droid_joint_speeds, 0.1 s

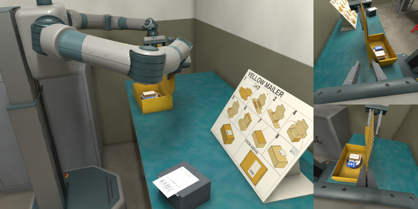R joints 81 49 -90 108 111 -49 -44, 571 -89 168, -1 71 -71, 100 1 0, 3. L joints 72 55 -78 104 113 -58 -51, 584 157 169, 0 -71 -71, -100 0 0, 44. Torso joints 719. Base. Camera 232 -1268 612, 20 88 -44, 97 -24 -5

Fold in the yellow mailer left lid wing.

[0.00, 0.00, 0.00, -0.01, 0.00, 0.00, -0.01, 1.00, 0.02, -0.10, -0.04, 0.14, -0.18, 0.10, 0.28, 0.62, 0.000, 0.000, 0.000, 0.00]
